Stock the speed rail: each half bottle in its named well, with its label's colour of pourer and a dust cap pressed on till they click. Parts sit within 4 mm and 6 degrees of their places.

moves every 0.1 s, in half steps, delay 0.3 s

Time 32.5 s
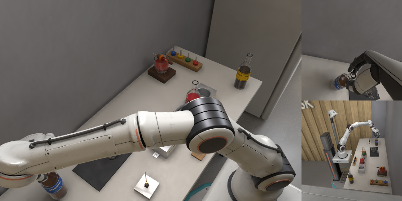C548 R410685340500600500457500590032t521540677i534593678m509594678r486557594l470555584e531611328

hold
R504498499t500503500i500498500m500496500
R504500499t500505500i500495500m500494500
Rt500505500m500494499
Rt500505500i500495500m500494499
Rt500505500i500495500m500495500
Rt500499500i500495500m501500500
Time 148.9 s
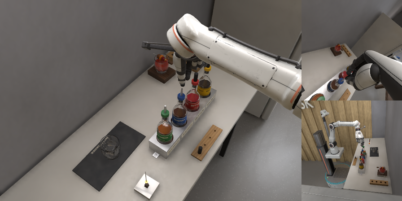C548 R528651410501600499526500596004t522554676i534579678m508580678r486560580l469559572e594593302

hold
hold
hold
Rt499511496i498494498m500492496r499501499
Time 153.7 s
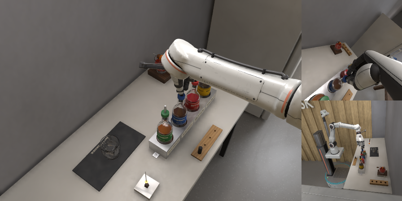C548 R528665410505600504527495596003t523555676i534578677m508580678r486561579l469560572e593593302

R503498499
R503504499
R503504499
R501502498
hold
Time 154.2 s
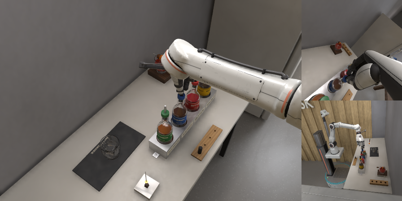C548 R528665410505600504527495596002t523556676i534578677m508579678r486561579l469560572e593593302

Rt500528489i497487495m500486493
Rt499521492i497491497m500489495
hold
Rt499516494i498493497m500492496
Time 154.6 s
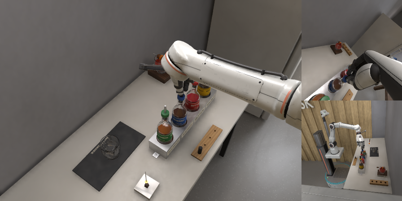C548 R528666410505600504527495596002t523555676i534578677m508579678r486561579l469560572e593593302

R502498501t500506498i500497499m500497499
Rt501500500i501500500m500501500
R503496499t500499500i500501500m500501500
Rt500499500i500502500m500502500
Rt499499500i500502500m500502500
Rt499495500i500506500m500506500r500499502l500499502
R503494499t499492500i500508500m500508500r500500505
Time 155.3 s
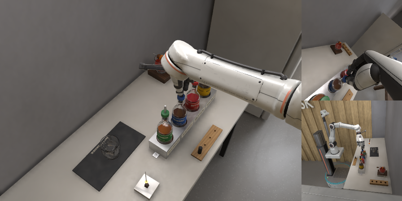C548 R528666410505600504527495596006t523553677i535579678m508580678r486561579l469560572e593593302

R503486499t499493499i499505500m501505500r500499506l501497507
R503468497t499497500m501501500r500495506l502496506
R505454493r500496506l501498507
R513454481r500499506l501500505
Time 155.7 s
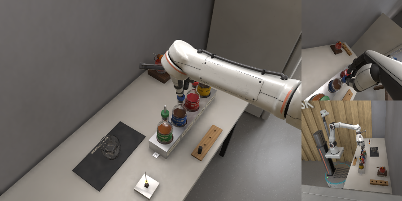C548 R528665410505600504527495596014t523549677i534584678m508585678r486560581l468559573e593593302

R523470466t500501500r500501505
R536498447499502502500r500500503l501500502
R544524433r500500502
R544546431497504501500l500500501
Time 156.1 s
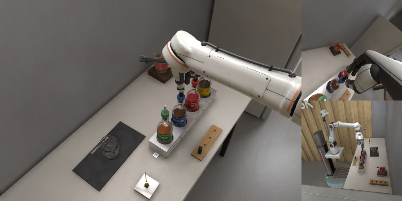C548 R529657408505600504527495596022t522545677i534587678m509588678r486557590l469555582e594592300

R543558435497506501500
R540572442497506501500
R535578451496506501500
R528588459496508501500
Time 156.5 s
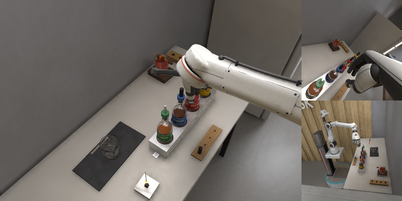C548 R537661395503600504529495596021t522545677i534587678m509588678r486557593l470555584e605589290

R522592468497508503500
R517594476497506503500
R515592482497506501500
R509586486497504501500
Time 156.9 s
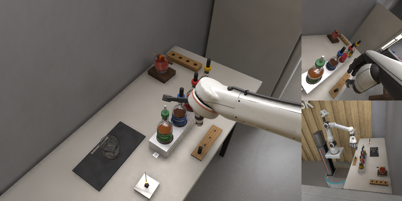C548 R544676385502600502533497594021t522545677i534587678m509588678r486557594l469556585e611589284

R505576491499504502500
R503558497
R503542499
R503522499
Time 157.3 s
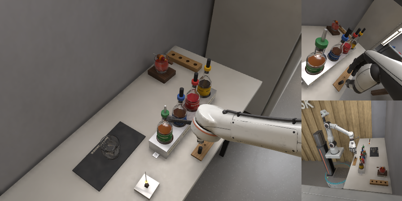C548 R547699380500600500538500593021t522545677i533587678m509588678r486557594l469556585e608589286

R502510501
R500502500
hold
hold
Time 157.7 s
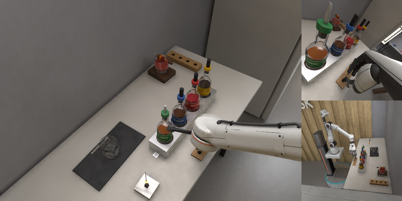C548 R548709379500600500539500592021t522545677i533587678m509588678r486557594l469556585e604589290

hold
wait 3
R502504501
R502510501
R503522499
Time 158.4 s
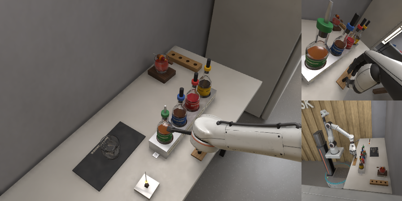C548 R548710379500600501539500592021t522545677i533587678m509588678r486557594l469556585e604589290

R501532498
R501532498
R501524498
R500514500
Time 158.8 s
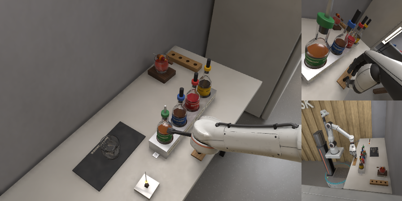C548 R548714379500600500539500592021t522545677i533587678m509588678r486557594l469556585e603590291

R502508501
R502502501
hold
hold
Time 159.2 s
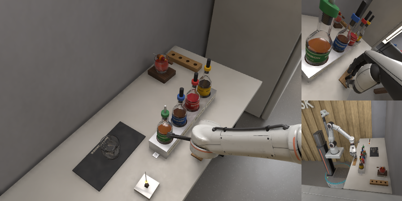C548 R548718379500600500539500592021t522545677i533587678m509588678r486557594l469556585e600590293

Rt500505500i500496500m500495500
R501500498
Rt500505500i500496500m500495500
R502500501t500505500i500496500m500495500
R502500501t500505500i500496500m500495500
Rt499500500i500495500m500499500
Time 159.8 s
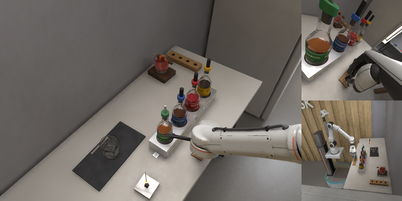C548 R548719379500600501539499592014t522549677i534584678m509584678r486557594l469556585e600590294

Rt499502499i500499500m500499499
Rt500507498i499499499m499497498r500500499l501500499
Rt501512497i499498499m499495498r500500496l501500496
Ri499497499
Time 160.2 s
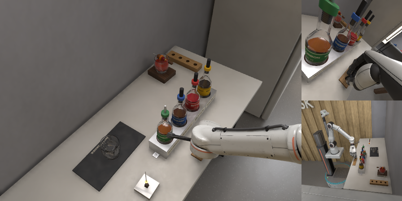C548 R548719379500600501539499592008t522551677i534580678m509581678r486557594l469556585e599590294

R500494500t501509497m500495498r500500496l501501496
R500486500i499495498r500500496l501501496
R500466500r500500496
R500446500t501508498r500501496l500501497
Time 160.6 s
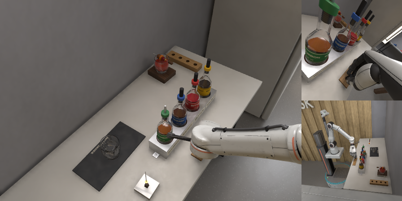C548 R548719379500600501539499592006t522554677i533581678m509581678r486557590l470556581e599590294

R497422501m500494498r500501496l500501497
R495408502498500499500
R488400504t501511497r499501496l500501497
R483402506t501512496i499495498
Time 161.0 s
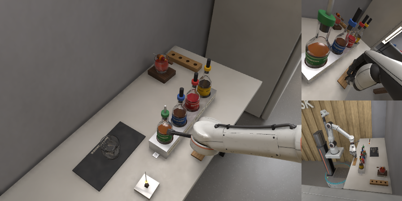C548 R548712379500600501539499592006t522553676i533580678m509580678r486557586l470557577e603590291

R476404508t501513496m499494497r499502498l500501498
R469404510r500502499
R462408512t501512496i499494498r500502499
R455412513500498500500r500502499
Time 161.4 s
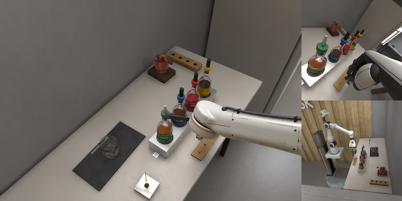C548 R545691380500600500539500592006t522553677i533580678m509580678r486558581l469559573e609589285

R445418516
R440422519500498500500
R435430521500496500500
R430438521
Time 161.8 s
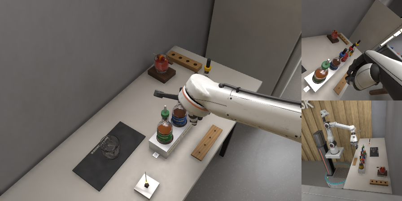C548 R538673382500600500539500592005t522554676i533580677m508580678r486560580l469559573e608589286

R433452520
R443466517500498500500
R457486514
R471502509499498502500
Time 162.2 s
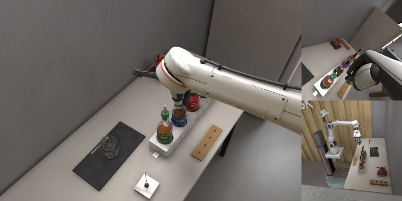C548 R525657386500600500537500593005t522554676i534580677m508580678r486561580l469559572e598590293

R485508505
R497506503t500509497i499495499
Rt499507498i499496499m500495498
R503500499
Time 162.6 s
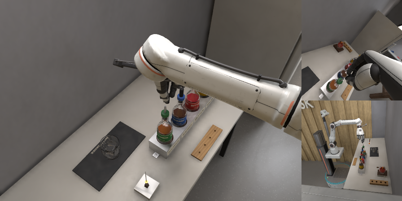C548 R513651390501600500536500593005t522554676i534580677m508580678r486561580l469559572e589593299

Rt500508498m500496498
hold
R503498499
hold
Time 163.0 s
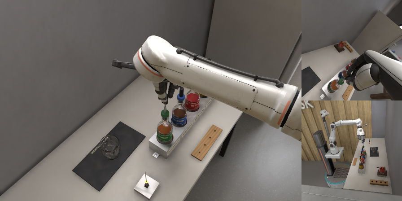C548 R512652390500600500535500594006t521553677i533580678m509580678r486561580l469559572e589593299

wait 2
R501502498502500501500
R501510498503500499500
R501520498
R501530498503500499500
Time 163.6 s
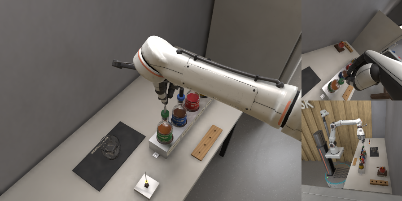C548 R512652390500600500535500593006t521553677i533580678m509580678r486561580l469559572e589593299

R501536498
R503534499
R503528499
R503522499
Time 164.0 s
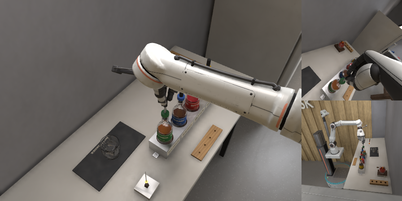C548 R511657390501600501536498593006t521553677i533580678m509580678r486561580l469559572e589593298

R503514499
hold
R503500499
hold
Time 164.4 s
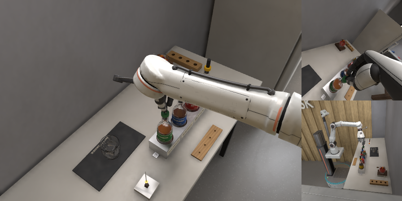C548 R511663390501600502536498593006t521553677i533580678m509580678r486561580l469559572e589593298

hold
hold
R502500501t501514495i499494498m500493497r500500501
R502506501t502522492i498490496m500490495
R503516499t502522492m500489495r499500500
